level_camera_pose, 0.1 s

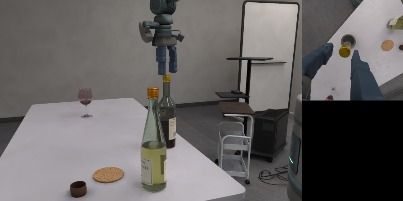R 46 104 1020, 0 100 0, -69 0 -72, 51. Camera 417, 0 21 98, 100 1 0
R511526505500600500431500428051

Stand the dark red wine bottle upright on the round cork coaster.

R512531506500600501431500428051
